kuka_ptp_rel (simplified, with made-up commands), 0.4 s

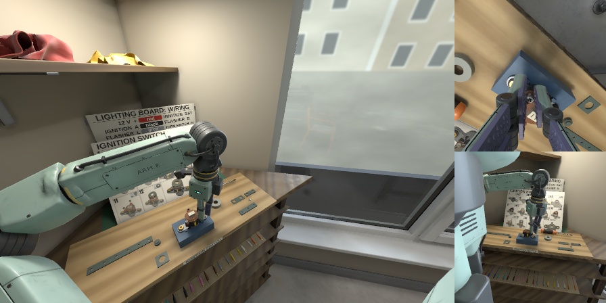R joints -41 110 65 124 -115 -103 46, 555 -136 105, 9 9 -99, -72 70 0, 8. Torso joints 586. Base. Camera 236 -44 484, 77 -43 -47, -48 -87 0

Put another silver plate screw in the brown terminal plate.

GRIP(14.3)
